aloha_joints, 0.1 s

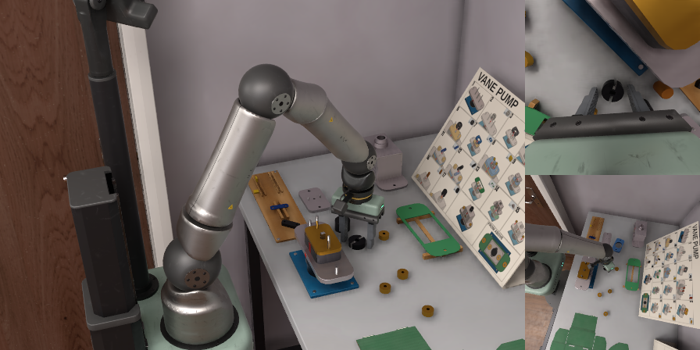R joints 1 21 22 121 -13 40 -18, 441 128 876, 0 0 -100, -73 68 -1, 54. Torso joints 461. Base. Camera -107 -1229 1993, 20 82 -54, 96 -27 -5
[0.020, 0.372, 0.383, 2.114, -0.223, 0.692, -0.313, 0.49, 0.461, 0.000, 0.000, 0.000]

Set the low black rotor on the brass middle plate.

[0.028, 0.375, 0.387, 2.118, -0.216, 0.681, -0.323, 0.12, 0.461, 0.000, 0.000, 0.000]
